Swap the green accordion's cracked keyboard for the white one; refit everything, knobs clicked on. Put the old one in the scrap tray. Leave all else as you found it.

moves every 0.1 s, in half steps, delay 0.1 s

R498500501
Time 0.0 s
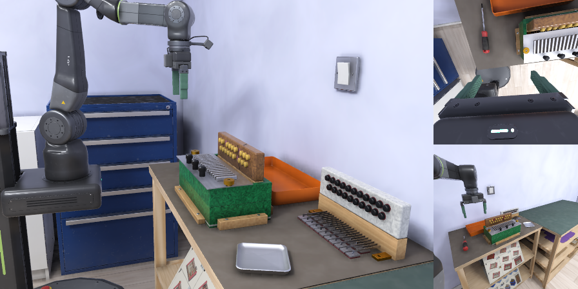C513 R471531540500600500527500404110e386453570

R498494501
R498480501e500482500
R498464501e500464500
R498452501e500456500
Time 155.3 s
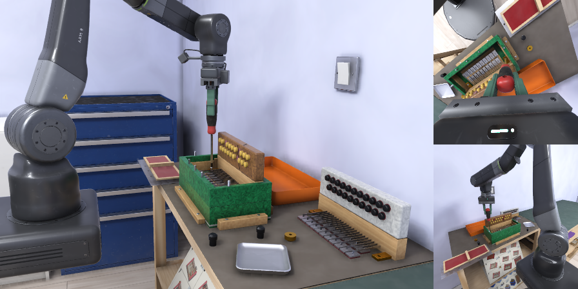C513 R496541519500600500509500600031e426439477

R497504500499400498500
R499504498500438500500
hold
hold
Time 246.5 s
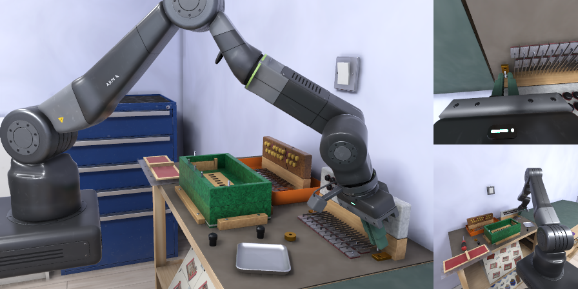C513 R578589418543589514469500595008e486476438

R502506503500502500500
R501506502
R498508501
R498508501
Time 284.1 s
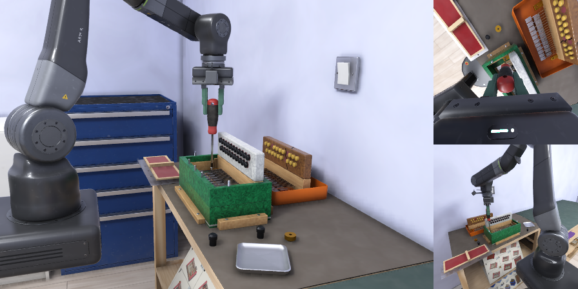C513 R496541519500600501599500488031e426439476

R494506502498608501500
R495506496501608502500
R496506498501606502500
R494506499501606502500
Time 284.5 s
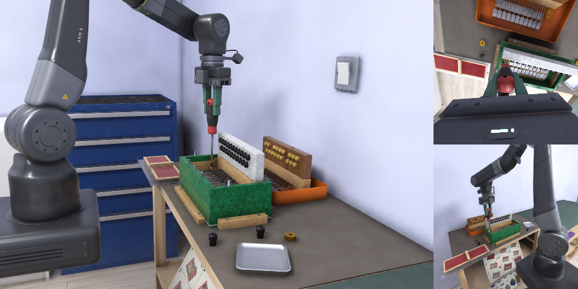C513 R496541519501600500552500415031e426439476

R497506502500608503500
R497506502500608503500
R496506501501606502500
R497506500501606502500
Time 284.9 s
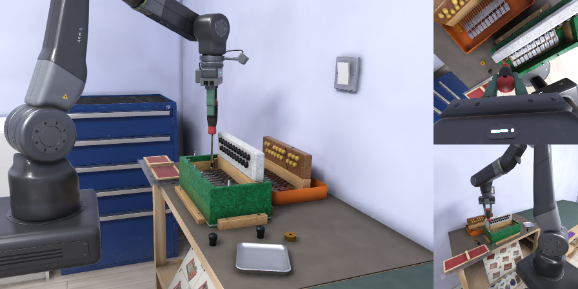C513 R496541519500600500475500403031e426439477

R498506501501608502500
R498506501501608502500
R498506501501608502500
R500506500501608502500
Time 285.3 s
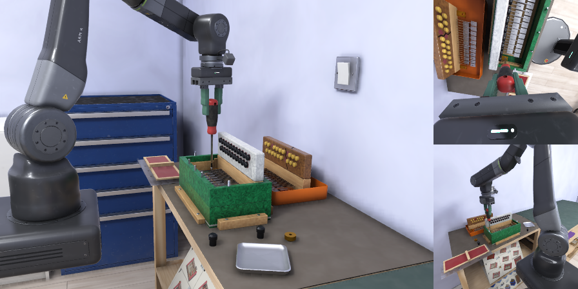C513 R495541519500600500413500451031e426439477

R500506500501606502500
R500506500501606502500
R498506501500600500500
R498506501500564500500
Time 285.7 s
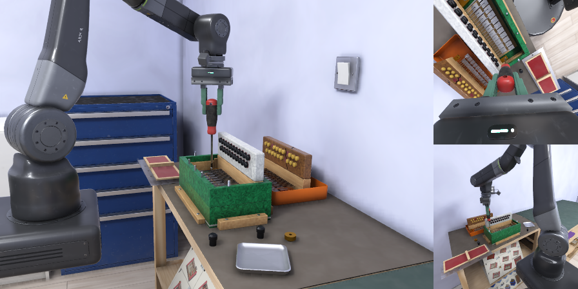C513 R496541520500600500404500528031e426439477

hold
hold
R499506498501502502500
R499504498
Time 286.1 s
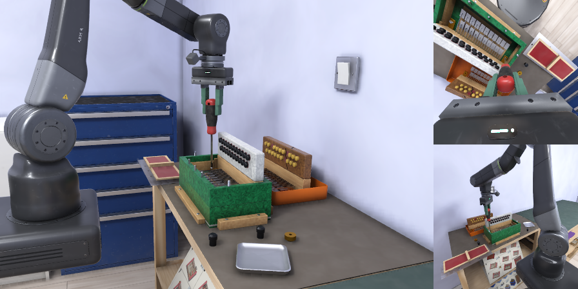C513 R496541520500600500415500553031e426439477

R499496498
R497488500500494500500
R497486500500456500500
R497492500500416500500
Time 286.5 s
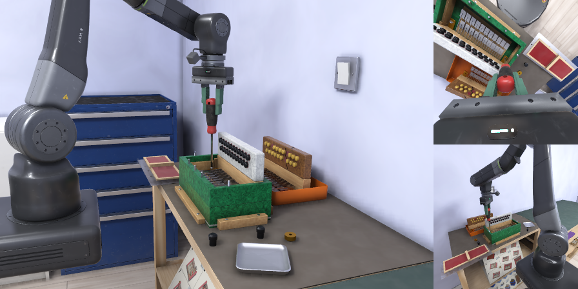C513 R496540520500600500415500552031e426439477

R497498500500398500500
R496500498500396500500
R498498497500396500500
R498498497500394500500
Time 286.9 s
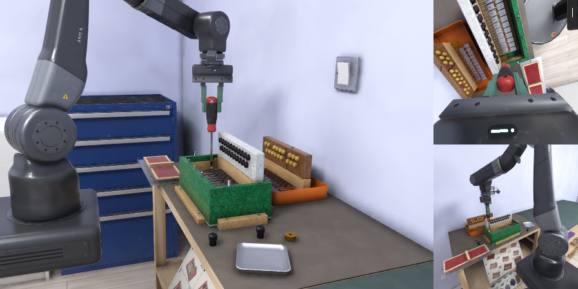C513 R495540520500600500401500484031e425439476

R500498497501394502500
R500498497501396502500
R498500494502396499500
R498500494502394499500
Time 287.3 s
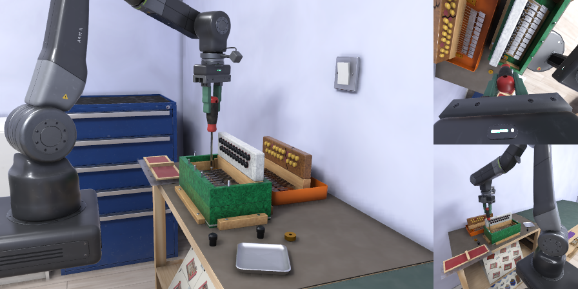C513 R496540520499600500443500418031e426439476

R500498497500394500500
R500498497500396500500
R500498497500396500500
R499498496502394499500
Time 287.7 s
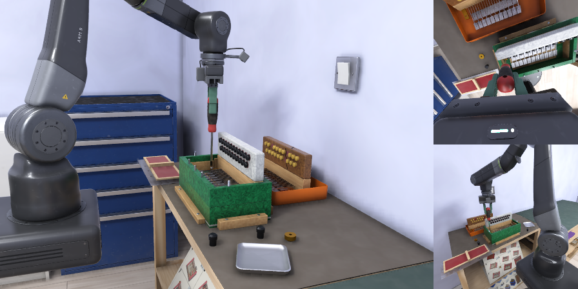C513 R496540519499600500520501402031e426439476

R500498497502394499500
R498498501499396498500
R498498501499396498500
R500500500500394500500
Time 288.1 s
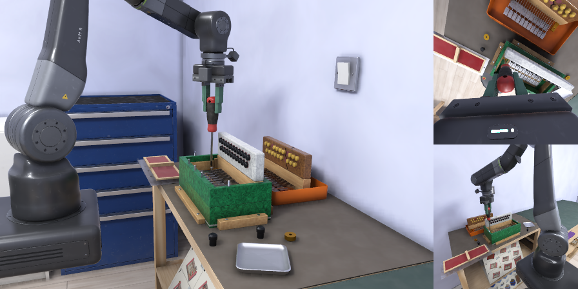C513 R496540519500600500584500446031e426439476

R499498496502394499500
R500498497502394499500
R500498500500396500500
R500500500500396500500
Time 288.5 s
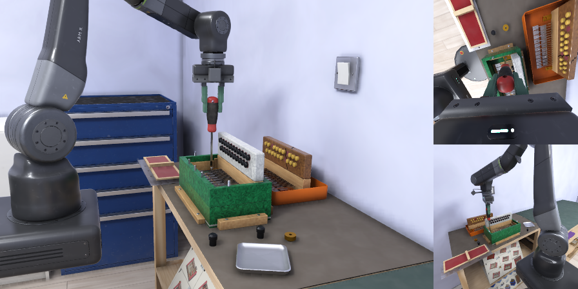C513 R496540519500600501597500523031e425439476

R501498502500394500500
R499500498502402499500
R497508500502440499500
R499514498500486500500
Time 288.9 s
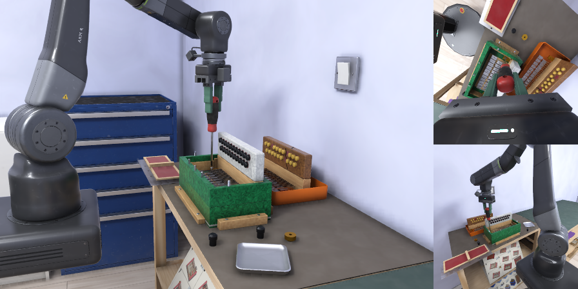C513 R496540519500600500553500585031e426439476

R499510498500540500500
R495506496500584500500
R497506500498604501500
R499506498500608503500
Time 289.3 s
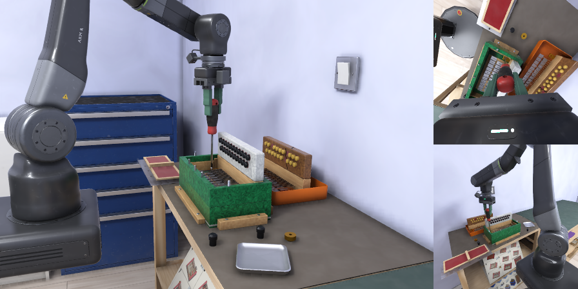C513 R496541519501600501571499571031e426439477

R499506498500606503500
R497506495501606502500
R497506495501608502500
R495506496501608502500
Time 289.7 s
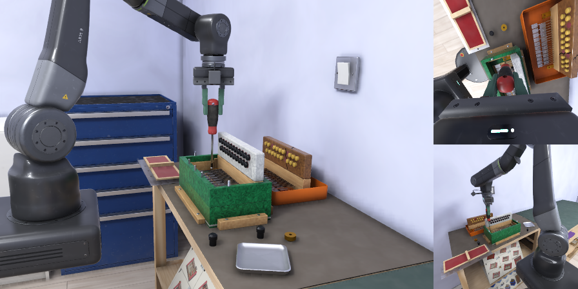C513 R496541519500600500600500499031e426439477

R494506502498608501500
R497506500500608503500
R494506499501606502500
R496506498501606502500
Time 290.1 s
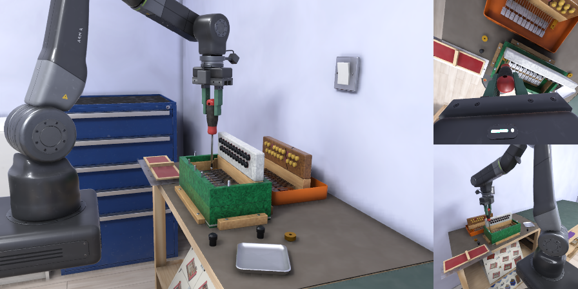C513 R496541519500600500568500427031e426439477

R498506501500608503500
R498506501500608503500
R497506500501606502500
R496506501500606500500
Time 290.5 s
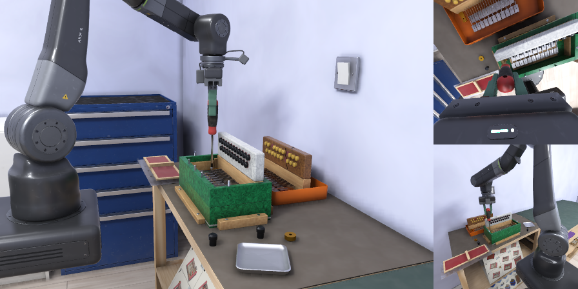C513 R496541519500600500495500400031e426439477

R495506503500608500500
R497506500501608502500
R500506500501608502500
R500506500501608502500
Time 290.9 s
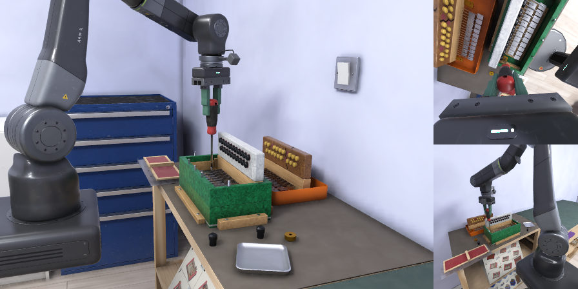C513 R495541519501600500425500434031e426439477

R500506500501606502500
R498506501500606500500
R498506501500608500500
R498506501500600500500
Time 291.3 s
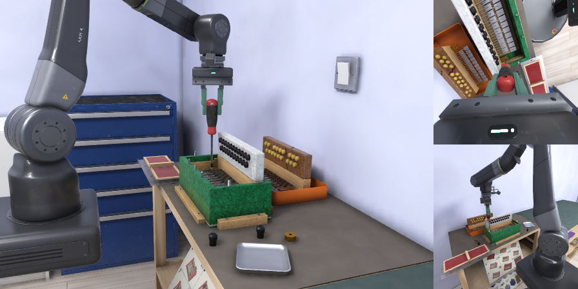C513 R496541520500600500400500498031e426439477

R500506497501562502500
R500506497501524502500
hold
hold
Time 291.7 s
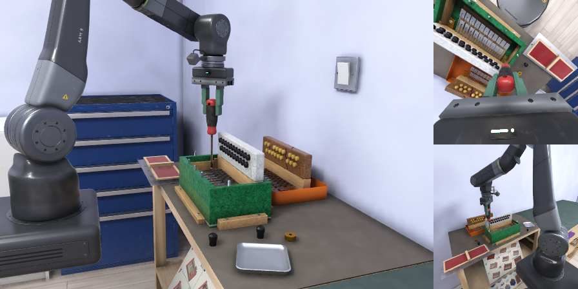C513 R496541520500600500415500553031e426439477

R497496500
R497488500500494500500
R497488500500456500500
R497494500500416500500
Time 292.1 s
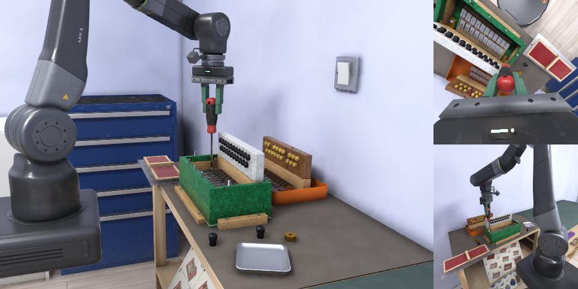C513 R496540520500600500412500548031e426439477

R497496500500398500500
R496498498500394500500
R498498497500394500500
R498498497500396500500
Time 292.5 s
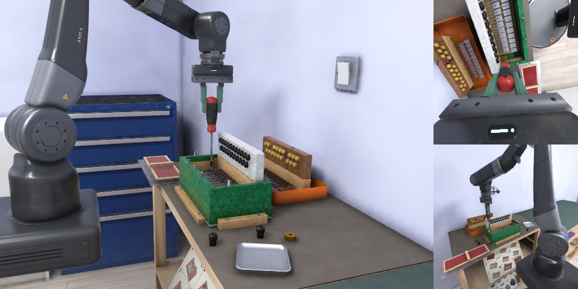C513 R495540520500600500404500473031e425439476

R498498497500396500500
R500498497501396502500
R500498497501394502500
R498500494502394499500
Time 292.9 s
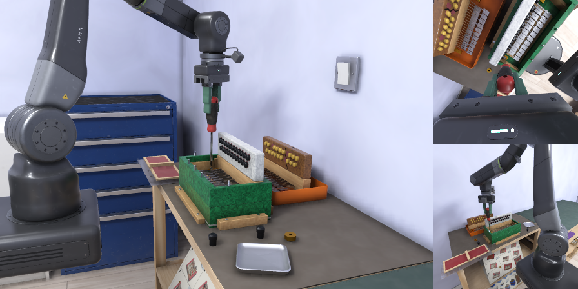C513 R495540519499600500452500412031e426439476

R498500494502396499500
R500498497500396500500
R502498499500394500500
R502498499500394500500
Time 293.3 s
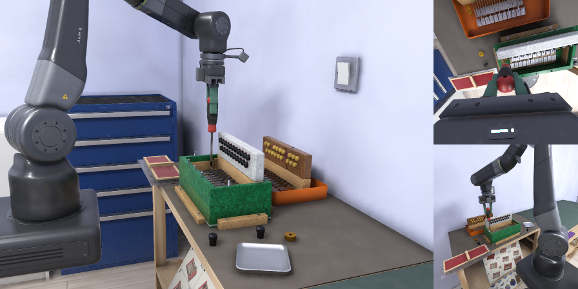C513 R496540519499600500529500404031e426439476

R499498496502396499500
R499498496502396499500
R498498501499394498500
R498500501499394498500
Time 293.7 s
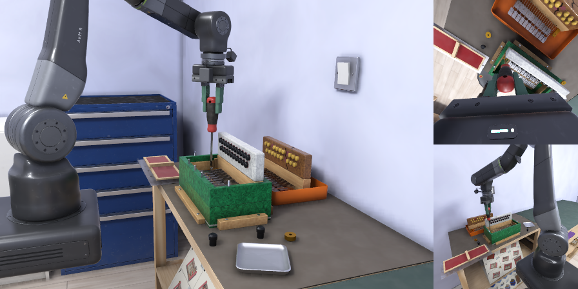C513 R496540519499600500589501455031e426439476

R500500500500396500500
R498498497502396499500
R499498498502394499500
R500498500500394500500
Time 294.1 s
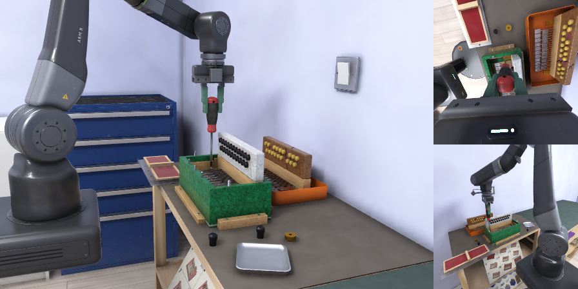C513 R496540519500600500595500533031e426439476

R500498500500396500500
R501500502500402500500
R500508500500438500500
R500516500500486500500
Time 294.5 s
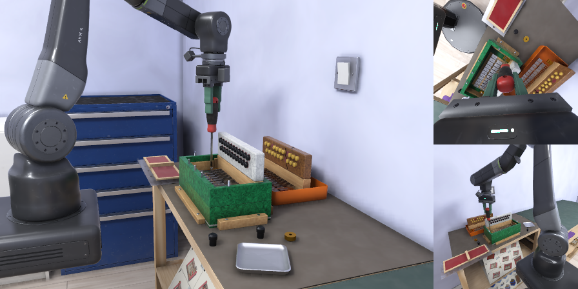C513 R496540519500600500548500588031e426439477

R497510495502542499500
R498506497500584500500
R495506496500604500500
R498506497500608503500
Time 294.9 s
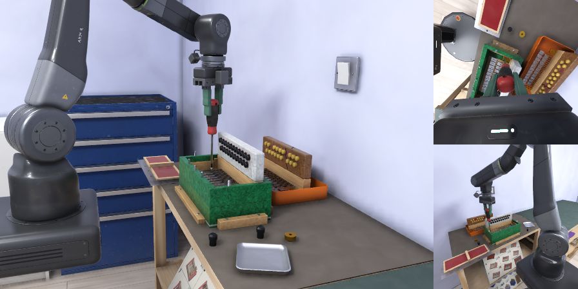C513 R496541519500600500577500564031e426439477

R498506497500606503500
R498506497500606503500
R496506501498608501500
R496506498500608503500
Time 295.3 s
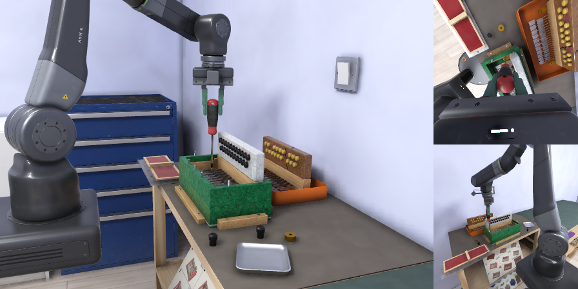C513 R496541519500600501599500489031e426439477

R495506496501608502500
R495506496501608502500
R497506500500608503500
R496506501500606503500
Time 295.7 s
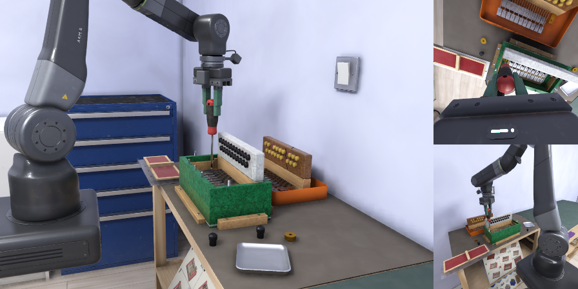C513 R496541519501600501568500427031e426439476

R494506499501606502500
R496506501501608502500
R498506504500608503500
R500506503500608503500
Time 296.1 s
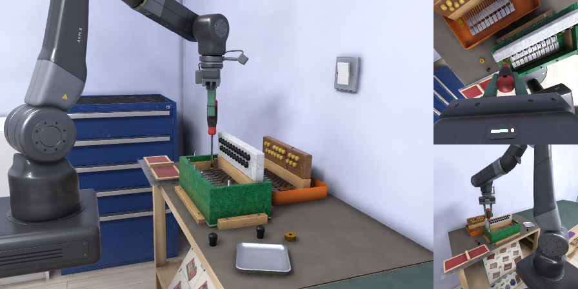C513 R496541519501600500485500401031e426439476

R498506501501608502500
R496504498503608500500
R496506498503606500500
R500506500501606502500
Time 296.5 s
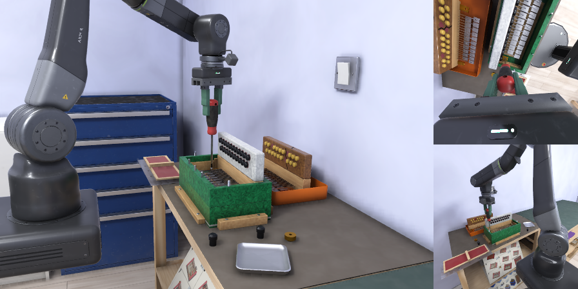C513 R495542519500600500418500442031e426439477

R501506502500608503500
R497504502500608500500
R498506501500608500500
R502506499501600502500
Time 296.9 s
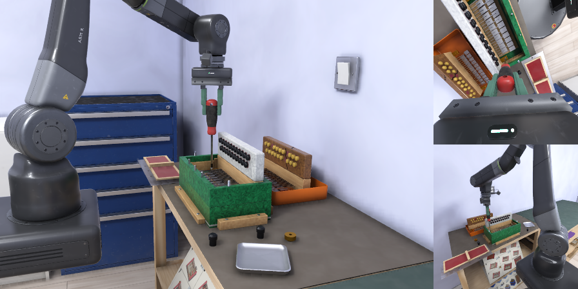C513 R496542520500600500400500509031e426439477

R502506499501562502500
R497504500500524500500
hold
hold
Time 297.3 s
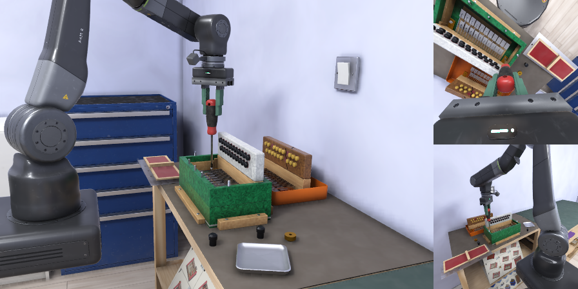C513 R496542520500600500416500554031e426439477

R499496498
R500488497501492502500
R497486500500456500500
R495492496502416499500
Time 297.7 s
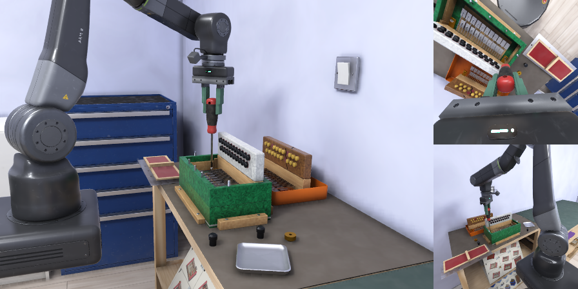C513 R496540520499600500412499548031e426439477

R495498496502398499500
R499500498500396500500
R499498498500396500500
R496498498500396500500
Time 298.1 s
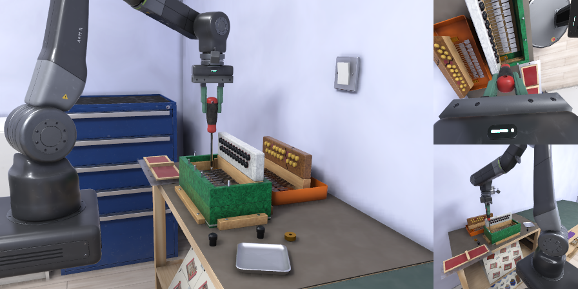C513 R496540520500600500404500474031e426439476

R498498497500394500500
R499498498500394500500
R499500498500396500500
R499500498500396500500
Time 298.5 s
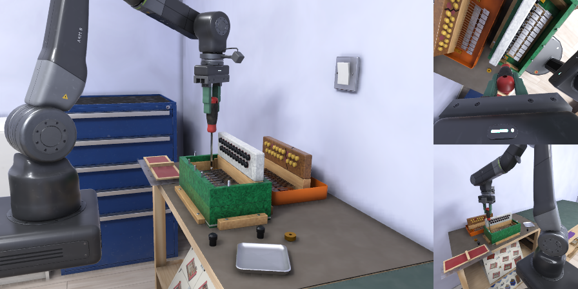C513 R495540519500600500452500412031e425439476

R499498496500394500500
R499498496500394500500
R498498494502396499500
R499498496502396499500
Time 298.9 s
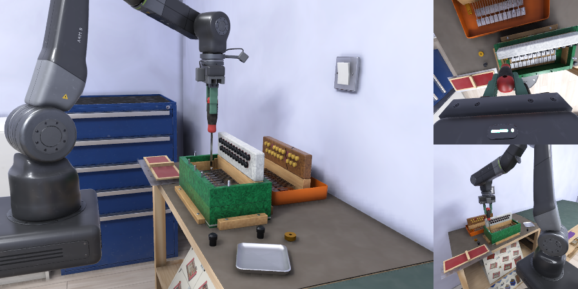C513 R495540519500600500530500404031e425439476

R502498499500394500500
R502500499500394500500
R502500499500396500500
R502498499500396500500
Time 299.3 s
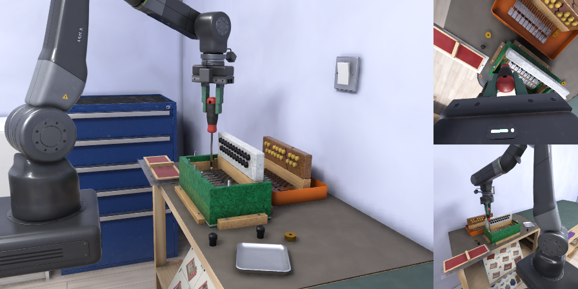C513 R496540519499600500584501446031e426439476

R500498500500394500500
R499498498502394499500
R499498498502394499500
R500498497502396499500
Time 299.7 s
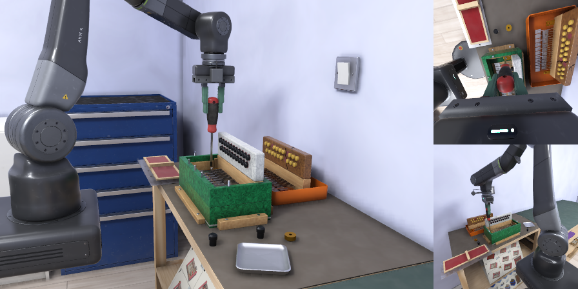C513 R496540519499600500594500533031e426439476

R500498500502396499500
R500500503500402500500
R497508502499438498500
R500516500500486500500
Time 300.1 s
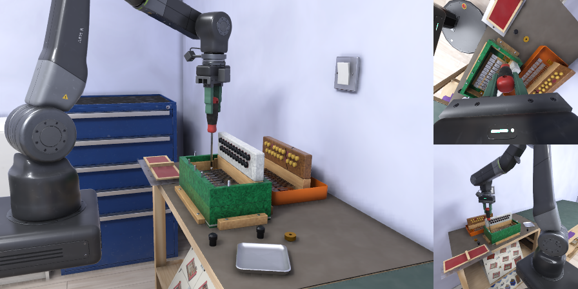C513 R496540519499600500548500588031e426439477

R499510498500542500500
R497506495500584500500
R497506495500602500500
R498506494501608502500
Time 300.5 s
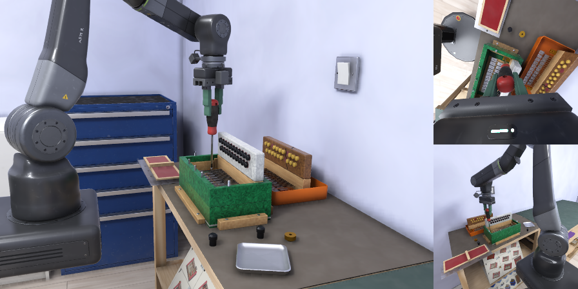C513 R496542519500600501577499564031e426439477

R498506497500608503500
R494506499498608501500
R494506499498606501500
R496506498500606503500
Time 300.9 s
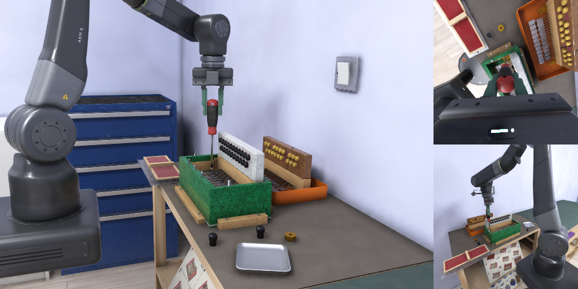C513 R496542519501600500599499488031e426439477

R497504500500608503500
R497504500500608503500
R496506498501606502500
R496506498501606502500
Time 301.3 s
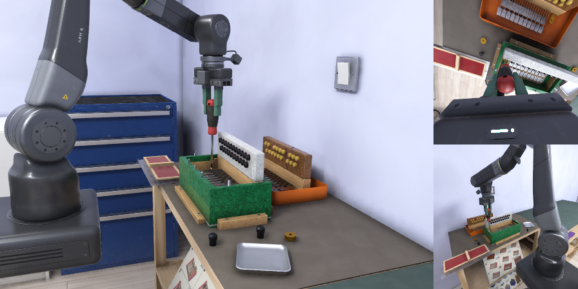C513 R496542519500600500561500420031e426439477

R494506499501608502500
R494506499501608502500
R496506501501608502500
R498506504500608503500
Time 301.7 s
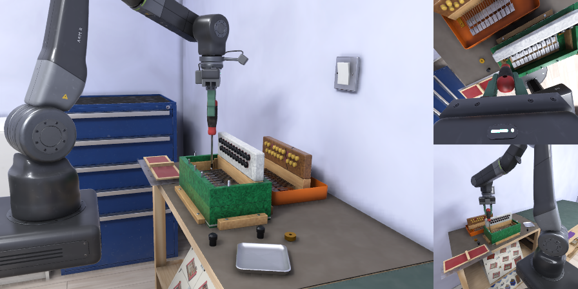C513 R495542519501600501485501401031e426439476

R500504503500606503500
R498504501501606502500
R496504498503608500500
R500506500501608502500
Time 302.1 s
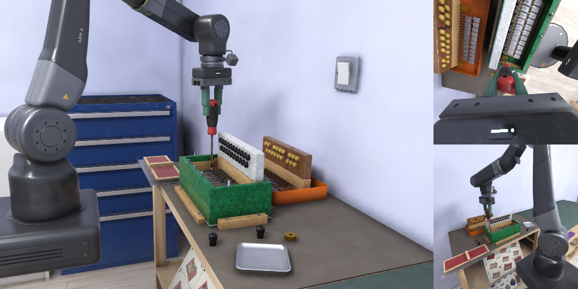C513 R496542519500600500418500442031e426439477

R500504500501606502500
R498504501500606500500
R498504501500608500500
R502506499501600502500
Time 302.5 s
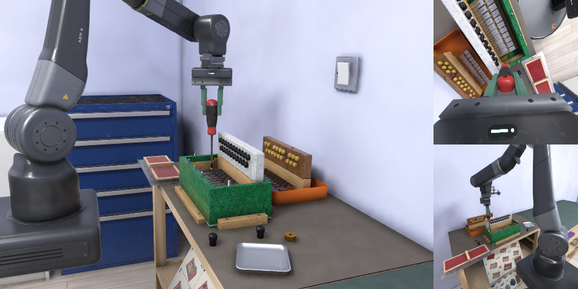C513 R496542520500600500402500518031e426439477

R502504499501562502500
R497504500500524500500
hold
hold
